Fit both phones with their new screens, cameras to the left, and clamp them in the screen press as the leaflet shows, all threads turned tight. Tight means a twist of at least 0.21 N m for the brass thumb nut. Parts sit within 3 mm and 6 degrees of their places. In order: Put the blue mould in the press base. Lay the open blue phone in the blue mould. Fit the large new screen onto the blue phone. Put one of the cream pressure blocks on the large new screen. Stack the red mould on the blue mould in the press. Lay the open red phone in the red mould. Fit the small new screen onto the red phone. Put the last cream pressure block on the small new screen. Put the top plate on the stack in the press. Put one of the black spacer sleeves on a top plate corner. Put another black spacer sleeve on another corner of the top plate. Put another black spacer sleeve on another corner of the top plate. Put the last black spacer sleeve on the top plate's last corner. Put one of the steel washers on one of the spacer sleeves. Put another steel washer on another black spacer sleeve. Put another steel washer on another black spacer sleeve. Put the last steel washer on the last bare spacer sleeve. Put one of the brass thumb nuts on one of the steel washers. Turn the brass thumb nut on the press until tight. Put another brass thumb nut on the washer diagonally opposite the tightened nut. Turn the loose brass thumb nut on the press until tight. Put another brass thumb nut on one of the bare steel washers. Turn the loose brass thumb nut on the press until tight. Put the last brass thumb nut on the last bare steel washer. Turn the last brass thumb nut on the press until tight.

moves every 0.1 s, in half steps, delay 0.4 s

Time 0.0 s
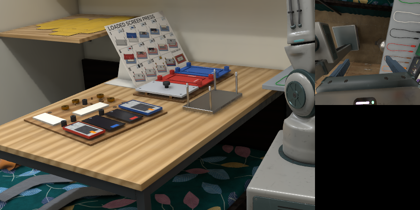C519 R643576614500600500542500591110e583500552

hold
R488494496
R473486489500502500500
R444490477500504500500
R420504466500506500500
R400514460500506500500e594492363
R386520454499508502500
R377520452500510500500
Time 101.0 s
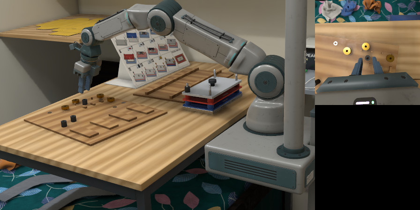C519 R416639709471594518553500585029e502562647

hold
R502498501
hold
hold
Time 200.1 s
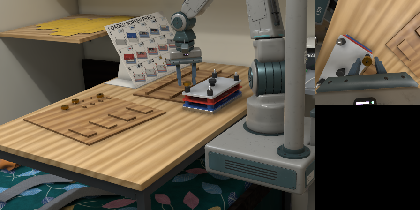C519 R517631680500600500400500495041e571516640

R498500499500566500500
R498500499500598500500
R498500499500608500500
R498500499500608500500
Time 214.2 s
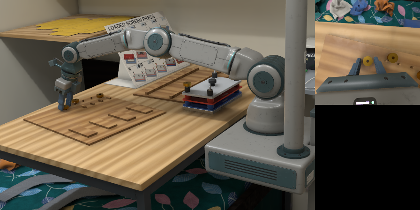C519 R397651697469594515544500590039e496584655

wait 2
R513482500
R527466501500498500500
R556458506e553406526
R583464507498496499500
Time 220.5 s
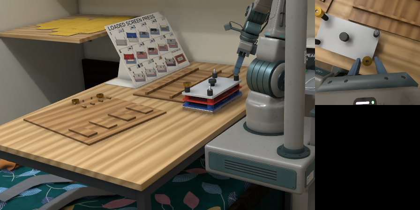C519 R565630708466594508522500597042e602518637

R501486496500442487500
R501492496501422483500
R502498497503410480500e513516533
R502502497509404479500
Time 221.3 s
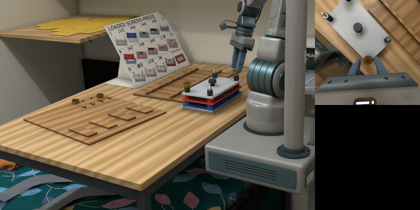C519 R565627707479597493467500594042e603521642

R500500503511446493500e507500495
R499500502505470497500
R500500500503488500500
R500500500
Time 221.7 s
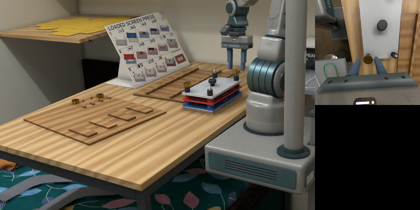C519 R565627707496600495414500551042e603521644

hold
hold
R498506499
R498512499
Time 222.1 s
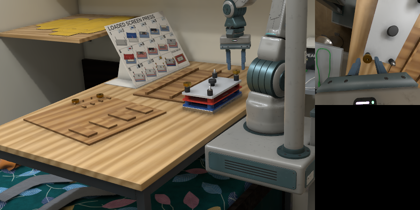C519 R565627707500600500403500526042e604521643

R498516499
R498514499
hold
R500502500
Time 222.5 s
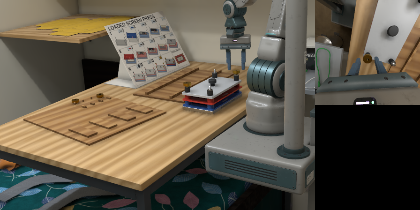C519 R565627707500600500404500527042e604522644

hold
R500500500500500500460
R500500500500500500460
R500500500500500500469
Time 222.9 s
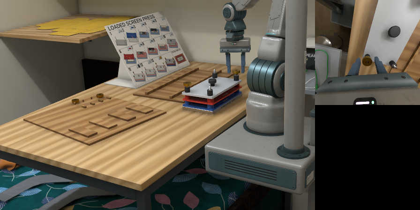C519 R565630707500600500404500527042e604522645

hold
hold
hold
R500500500500544500500
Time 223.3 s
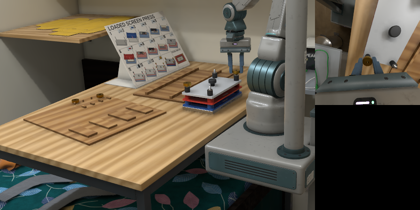C519 R565630707500600500404500527029e604522645

R498500499502590501500
R498500499501610498500
R498500499501610498500
R499498502501612498500
R502498501500612500500
R500498500500610500500e477494494
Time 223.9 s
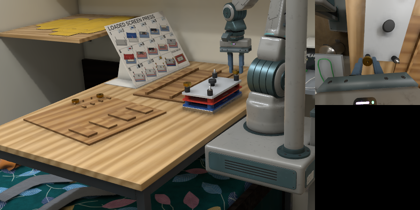C519 R565630707500600500422500563029e598520644

R500498500501610498500
R501498498501612498500
R501498498501612498500
R500498497501612498500
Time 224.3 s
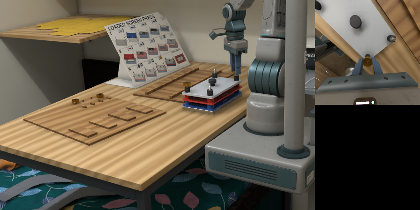C519 R565630707500600500481500598027e592518642

R500498497501612498500
R500498497501610498500
R499498494500610500500e488496496
R499498494500612500500
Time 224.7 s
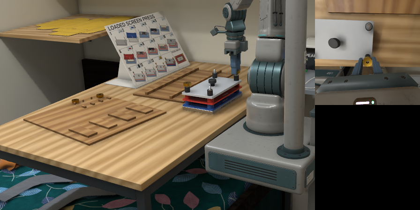C519 R565630707500600500558500582027e588517642

R498498496500612500500
R497498495500610500500
R497498495500610500500
R497498495500610500500
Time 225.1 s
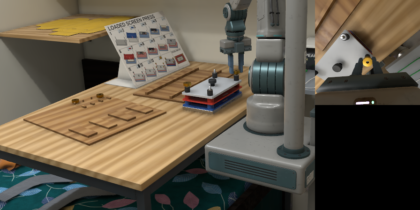C519 R565630708500600500599500515027e584517641

R495498496500612500500
R495498496500612500500e492500497
R495498496500612500500
R494498498500610500500
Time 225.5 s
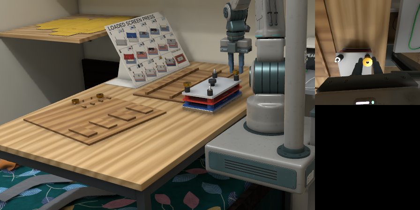C519 R566630707500600500573500432027e580516640

R494498498500610500500
R494498498500610500500
R494498501500612500500
R494498501500612500500
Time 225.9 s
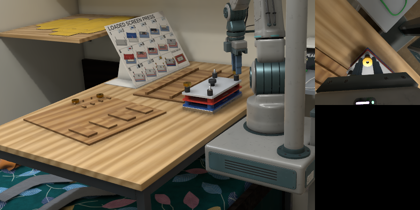C519 R566630707500600500511500401027e579516640

R494498501502604501500
R494498501503566500500
hold
R496498502500504500500
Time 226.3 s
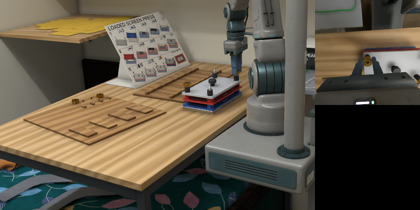C519 R566631707500600500436500423027e576516640

hold
hold
R496498502500498500514
hold
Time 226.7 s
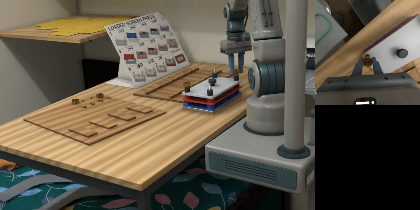C519 R566631707500600500407500463027e574516639

hold
R500500500
R500500500500492500500
R500500500500456500500e512500501
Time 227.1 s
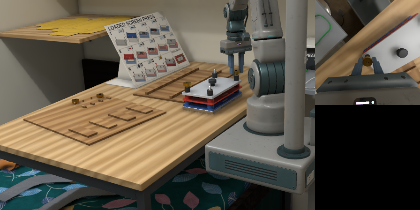C519 R565630707500600500407500463042e574516639

R502500501500416500500
R504500501500396500500
R500500500500392500500
R500500500500390500500
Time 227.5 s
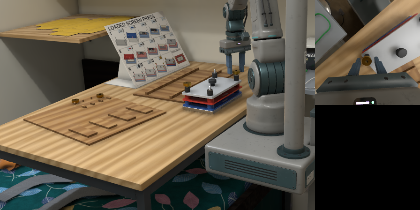C519 R565630707500600500408500461041e574516639

R500500500499390502500
R500500500499392502500
R500500500500392500500e516500502
R500500500500390500500
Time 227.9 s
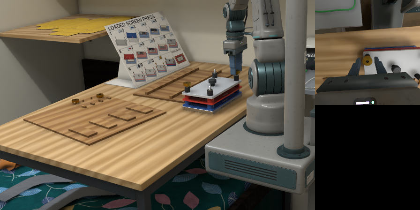C519 R565630707500600500452500412041e576516640

R500500500500392500500
R500500500498392499500
R500500500498392499500
R500500500499390502500
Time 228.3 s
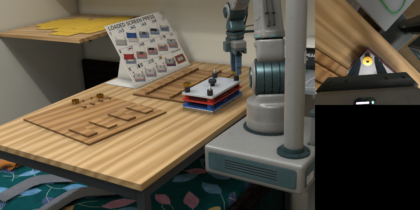C519 R565630707500600500528500404041e579516640

R500500500499390502500e519502502
R500500500500392500500
R500500500500392500500
R498500499500392500500
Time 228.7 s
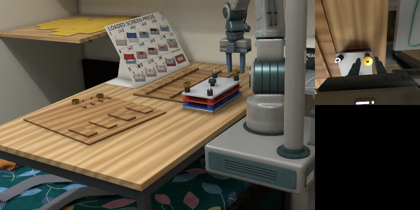C519 R565630707500600500588500452041e581516641

R498500499500392500500e522504504
R500500500500392500500
R503500500498392499500
R500500500498390499500
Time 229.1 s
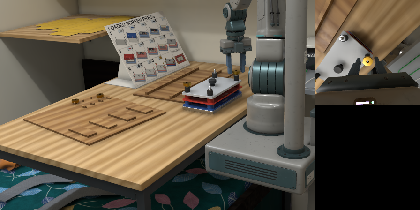C519 R565630707500600500596500529041e584517641

R500500500500390500500
R500500500499392502500e529506505
R500500500500392500500
R500500500500392500500
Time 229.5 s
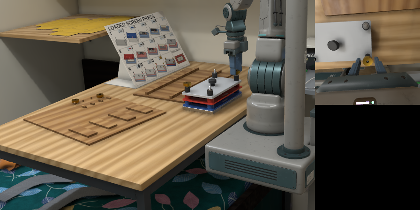C519 R565630707500600500548500588041e588517642

R500500500500392500500e537512508
R500500500498392499500
R500502500498398499460
R500500500500434500500
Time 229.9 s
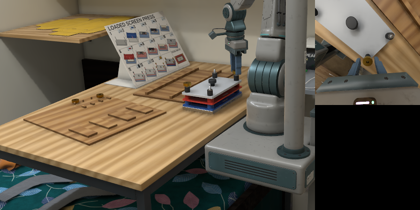C519 R565630707500600500462500593041e595519643

hold
R499500502
R499500502499508502500
R499500502500544500500
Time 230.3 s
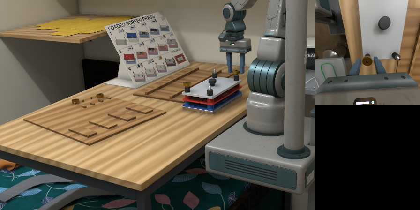C519 R565630707501600500410501543028e602521645

R499500502502584501500
R499500502502606501500
R500500500501610498500
R500500500501608498500
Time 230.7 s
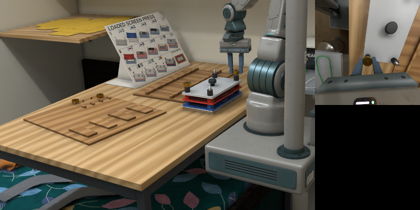C519 R565630707500600500410500543027e601521645

R500500500503608500500e475492493
R500500500503608500500
R500500500500608500500
R500500500500610500500
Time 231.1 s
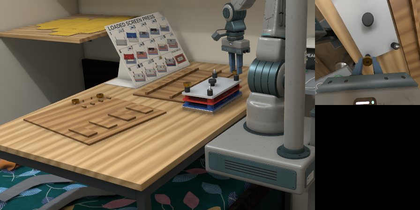C519 R565630707500600500454500589027e595519643

R501500498501610498500
R501500498501608498500
R500500497501608498500
R500498497501608498500
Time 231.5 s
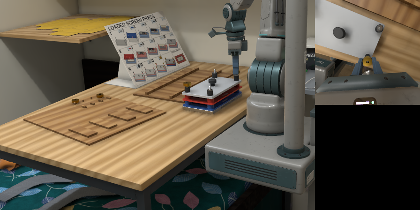C519 R565630707500600500530500595027e590518642

R500498497501608498500e488498496
R500498497501610498500
R500498497500610500500
R498498499500608500500
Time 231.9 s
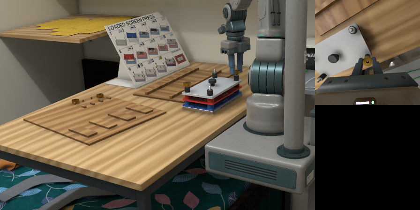C519 R565631707500600500593500537027e584517641

R498498499500608500500
R498498499500608500500
R498498499501608498500
R498498499501608498500
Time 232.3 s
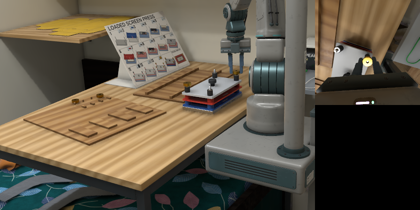C519 R565631707500600500595500470027e582516641

R498498499500610500500
R497498500500610500500e496500499
R497498500500608500500
R497498500502608501500
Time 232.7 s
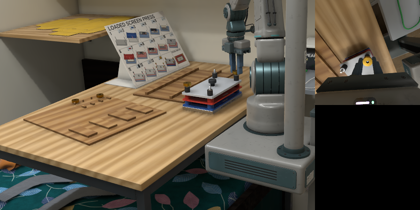C519 R566631707500600500546500411027e579516640

R497498500501608498500
R497498500500608500500
R499498502502602501500
R499498502503566500500
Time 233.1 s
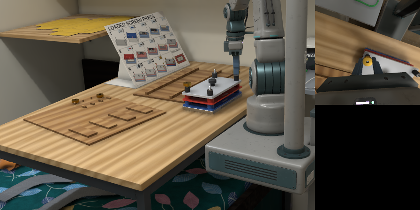C519 R566631707500600500470500405027e577516640

R499498502501526498500
hold
hold
R499498502500498500514
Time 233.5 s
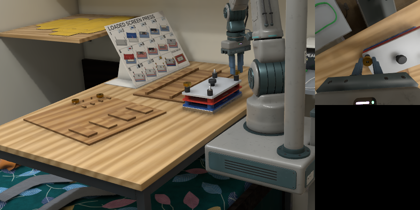C519 R566631707500600500412500452027e575516640

hold
hold
hold
R500500500500492500500
